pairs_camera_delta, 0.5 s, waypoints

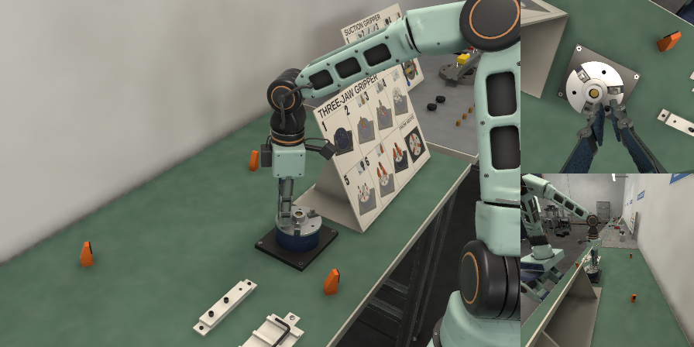R 51 87 1045, -1 84 54, 6 54 -84, 13. Base. Camera 1573, 0 -84 -54

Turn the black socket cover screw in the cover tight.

position x=+0 y=-12 z=-8 rotation rx=+0.1 ry=-36.0 rz=-23.1 grip=+3 | base forward=+0 left=+0 turn_left=+0.0
